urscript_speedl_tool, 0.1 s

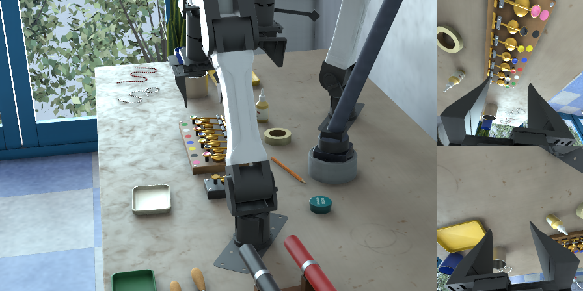R 133 590 1759, -6 100 -3, 17 -1 -98, 75. L -49 591 1482, -5 98 21, -97 0 -23, 75. Camera 705, -1 43 90, 100 3 0

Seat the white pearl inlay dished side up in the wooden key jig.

speedl(in_tool([0.000, 0.000, 0.000, 0.00, 0.00, 0.00]), a=5) # right
rq_move(2) # right
speedl(in_tool([0.004, 0.000, 0.000, 0.00, 0.04, 0.00]), a=5) # left
rq_move(0) # left
